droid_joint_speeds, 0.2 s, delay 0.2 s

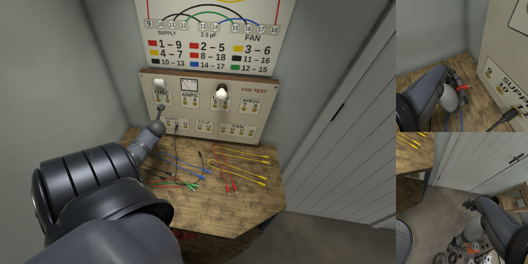R joints -9 4 -6 139 0 -100 1, 361 -192 160, -14 -6 -99, 98 10 -14, 96, tips 15 -12 123, 21 106 124, 4 106 125, -13 107 122, -28 104 102. L joints -16 29 30 98 -3 -80 114, 333 650 84, 45 18 -87, 55 -83 11, 1, tips 18 -35 106, 19 -57 107, 7 -44 64, -10 -41 57, -21 -40 52. Torso joints 816. Base. Head 49 46. Camera 103 62 729, 46 53 -72, 76 -65 0

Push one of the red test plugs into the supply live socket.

[-0.01, 0.00, 0.01, 0.01, 0.01, 0.00, 0.00, 0.00, 0.000, 0.000, 0.000, 0.000, 0.000, 0.000, 0.000, 0.000, 0.000, 0.000, 0.000, 0.000, 0.000, 0.000, 0.000, 0.14, 0.03, -0.05, -0.15, -0.04, 0.02, 0.02, 1.00, 0.000, 0.000, 0.000, 0.000, 0.000, 0.000, 0.000, 0.000, 0.000, 0.000, 0.000, 0.000, 0.000, 0.000, 0.000, 0.000, 0.000, 0.000, 0.00, 0.00, 0.00]
